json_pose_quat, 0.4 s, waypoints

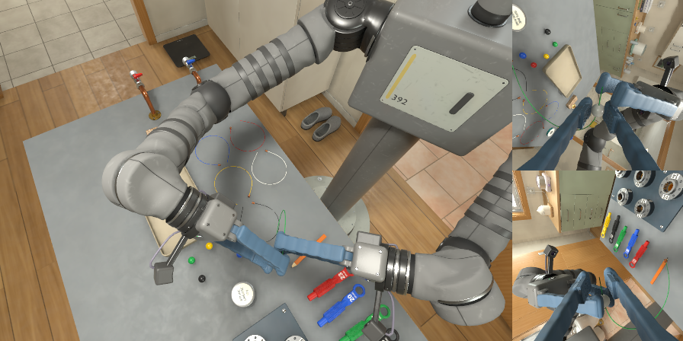R 578 -122 328, -10 83 -55, 10 -54 -84, 22. L 537 -119 321, 19 -90 -39, 25 -34 91, 19. Camera 664 -120 815, -40 -22 -89, -52 86 3
{"right": {"position": [0.578, -0.122, 0.328], "rotation": [0.474, -0.877, -0.069, 0.021], "gripper": 0.022}, "left": {"position": [0.537, -0.119, 0.321], "rotation": [0.551, 0.819, 0.160, 0.010], "gripper": 0.019}}

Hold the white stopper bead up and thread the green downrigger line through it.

{"right": {"position": [0.573, -0.113, 0.318], "rotation": [0.479, -0.875, -0.066, 0.034]}, "left": {"gripper": 0.016}}
